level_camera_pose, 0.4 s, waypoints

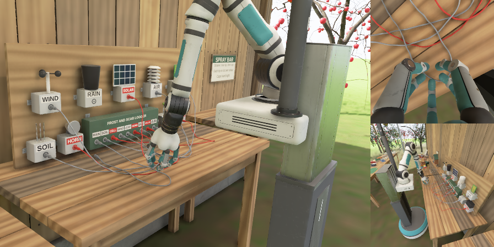R -73 439 1112, -23 94 26, 77 34 -55, 31, tips 0 -24 146, 23 -7 147, 15 18 147, -14 18 147, -23 -7 146. Base. Camera 514, 1 25 97, 100 -6 0
R482610528477594526577534445031t500500500i500500500m500500500r500500500l500500500 B500500500

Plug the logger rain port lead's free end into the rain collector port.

R479611528477594526577534445026t500503501i496501500m497498500r503498500l503501500
